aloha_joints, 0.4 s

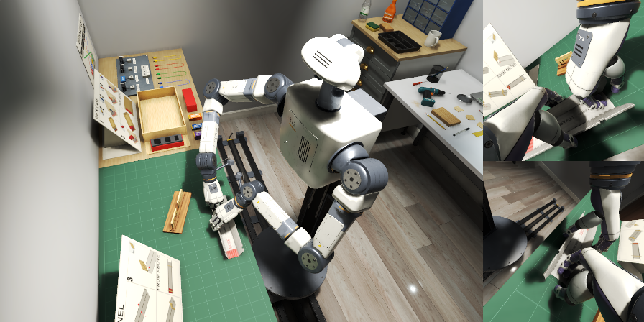R joints 43 57 -85 111 68 -44 -33, 362 -181 20, -1 -16 -99, 10 98 -16, 22, tips 15 28 124, 24 65 125, 6 65 126, -10 40 66, -21 39 59. L joints 18 10 -72 105 -13 -84 69, 369 -77 36, 0 -5 -100, -99 11 -1, 72, tips 13 -5 127, 21 -91 127, 4 -93 126, -12 -101 123, -28 -106 101. Torso joints 806. Base. Camera 632 545 1169, -31 -59 -75, -89 45 3
[0.319, 0.173, -1.265, 1.839, -0.230, -1.473, 1.201, 0.75, 0.013, -0.005, 0.127, 0.021, -0.091, 0.127, 0.004, -0.093, 0.126, -0.012, -0.101, 0.123, -0.028, -0.106, 0.101, 0.750, 0.992, -1.477, 1.930, 1.189, -0.764, -0.584, 0.23, 0.015, 0.028, 0.124, 0.024, 0.065, 0.125, 0.006, 0.065, 0.126, -0.010, 0.040, 0.066, -0.021, 0.039, 0.059, 0.806, 0.000, 0.000, 0.000]

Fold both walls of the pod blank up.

[0.320, 0.170, -1.263, 1.841, -0.235, -1.478, 1.201, 0.43, 0.017, -0.026, 0.125, 0.020, -0.077, 0.126, 0.004, -0.085, 0.125, -0.012, -0.101, 0.123, -0.028, -0.104, 0.102, 0.747, 0.986, -1.482, 1.919, 1.186, -0.766, -0.584, 0.29, 0.015, 0.029, 0.125, 0.026, 0.075, 0.127, 0.006, 0.066, 0.126, -0.011, 0.040, 0.066, -0.021, 0.039, 0.059, 0.805, 0.000, 0.000, 0.000]
